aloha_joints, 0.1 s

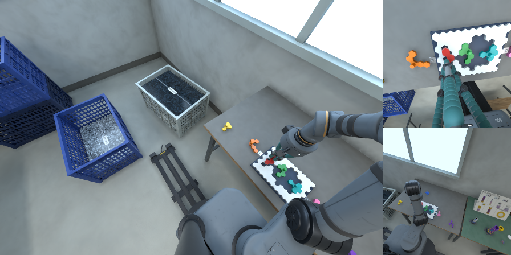R joints 2 -39 13 132 -11 41 -8, 428 148 870, 0 0 -100, 56 -83 0, 12. Torso joints 686. Base. Camera -19 222 1504, 30 40 -86, 80 -60 0
[0.043, -0.681, 0.227, 2.301, -0.191, 0.714, -0.138, 0.09, 0.686, 0.000, 0.000, 0.000]

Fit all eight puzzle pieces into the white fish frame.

[0.046, -0.682, 0.234, 2.309, -0.182, 0.693, -0.136, 0.00, 0.686, 0.000, 0.000, 0.000]
